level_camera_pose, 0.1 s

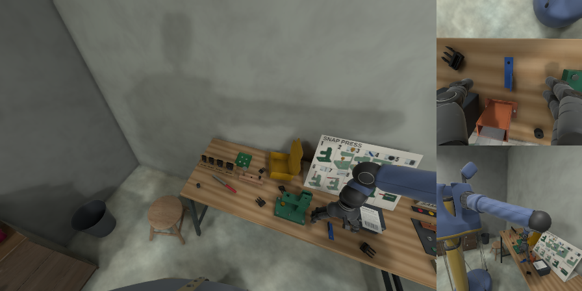R 546 831 303, 15 99 -4, -91 15 38, 146, tips 0 -85 177, 15 83 179, -15 83 179. Base. Camera 882, 0 70 71, 100 1 0
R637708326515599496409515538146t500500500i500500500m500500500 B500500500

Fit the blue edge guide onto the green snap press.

R636708323510599497408510538131t500509499i500490499m500490499
